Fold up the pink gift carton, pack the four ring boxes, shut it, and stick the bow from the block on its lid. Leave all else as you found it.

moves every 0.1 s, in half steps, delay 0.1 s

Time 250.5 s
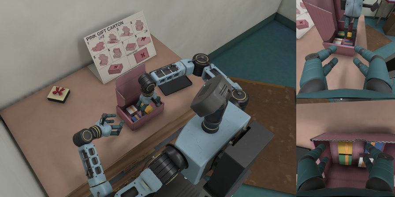C552 R506798467503600508423508437092t519446631i519554631m481554631r481446631e573749497 L466786432557547567576500435039t518528631i519472631m481472631r481528631e469788333

R597466552493498512500 L531394549517478550500
R617480573490498513500e655500537 L538378558519474558500
R620490588487498518500e677504525 L539372559517474561500
R610496597485498521500 L541370560515474560500
R578496599475496529500 L538368560514474562500
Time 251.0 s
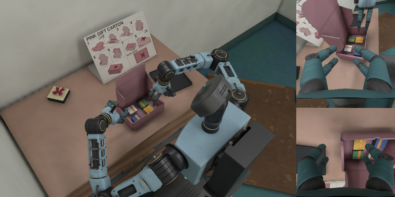C552 R522791478489599502423493436092t519446631i519554631m481554631r481446631e598749505 L471768442532555577579529447039t518528631i519472631m481472631r481528631e462782337

R544498601462496540500 L537370562511476563500
R503496607448496555500 L534382572507476565500
R470494612436496567500 L533398585503474565500
R440496611430496577500 L530416602500474566500
R417502604427496582500 L529432615497474563500
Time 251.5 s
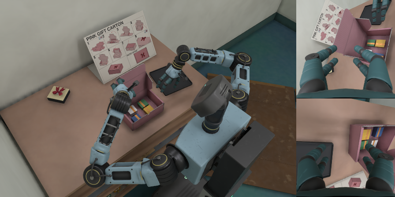C552 R529790497462589473433454441092t519446631i519554631m481554631r481446631e625753502 L477744456494556583566564461039t518528631i519472631m481472631r481528631e453766362

R398510584424496583500 L527442626494474564500
R388516561425496581500e384592498 L527450630491472565500
R387518525439498566500 L526462623490474559500
R390514490458500547500 L525476613489476554500
R388508449477502526500 L528504596492484537500
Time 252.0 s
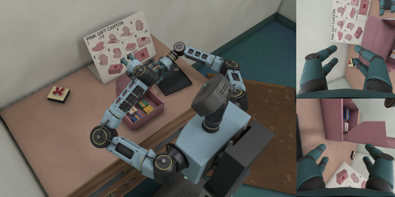C552 R510790512430535438474406476092t519446631i519554631m481554631r481446631e611767502 L481732481456549575540586467039t518528631i519472631m481472631r481528631e461745392

R386502418 L530530579496490523500
R410500420495500504500 L525536552
R443498443 L513528529
L505516510500502500500
hold
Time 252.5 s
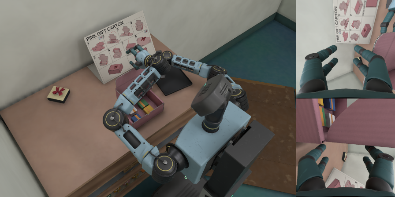C552 R491791502427520435485402486092t519446631i519554631m481554631r481446631e597774499 L485735496442543569527590466039t518528631i519472631m481472631r481528631e472741404

hold
L499500497
hold
hold
hold
R499498495 L498498496
